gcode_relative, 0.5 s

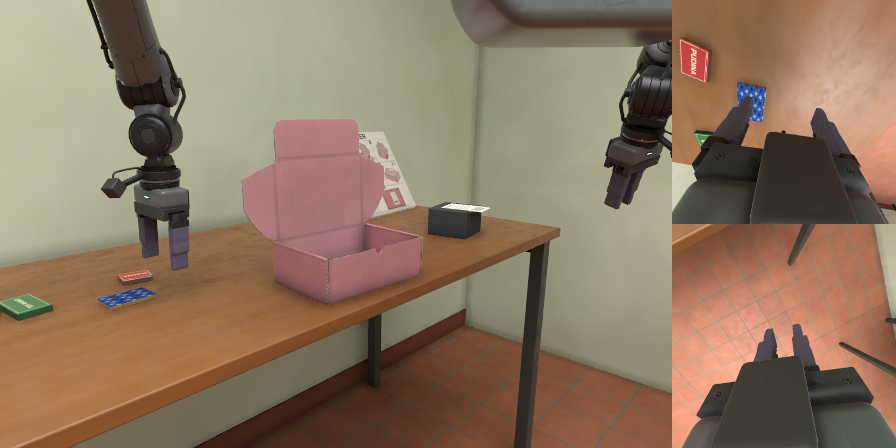R 352 -258 161, 34 0 -94, 47 -86 18, 26. L 207 603 87, 2 3 -100, -65 -76 -3, 85. Base. Camera -613 298 326, 98 1 -22, 1 -100 0

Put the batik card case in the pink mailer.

T2 G91 G1 X7.0 Y70.9 Z-14.2 A-1.6 B1.2 C1.8 S85.3
